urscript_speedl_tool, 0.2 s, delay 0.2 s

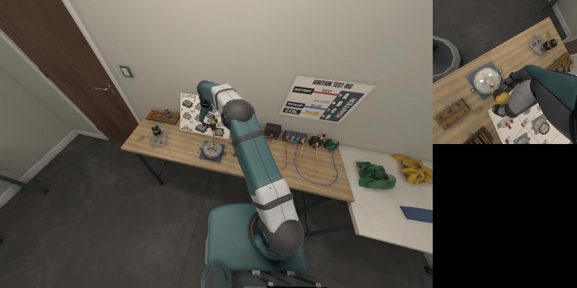R -23 650 628, 60 80 -1, -80 60 1, 39, tips 15 19 124, 23 73 125, 6 74 126. Base. Head 1 54. Camera 925, 0 81 59, 100 0 0

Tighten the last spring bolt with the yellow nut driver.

speedl(in_tool([-0.003, -0.001, 0.000, -0.01, 0.82, 1.11]), a=5)
rq_move(203)
set_thumb([0.000, 0.000, 0.000])
set_index([0.002, -0.012, 0.000])
set_middle([-0.003, -0.011, -0.006])
set_base([0.000, 0.000, 0.00])
set_head([0.00, 0.00])
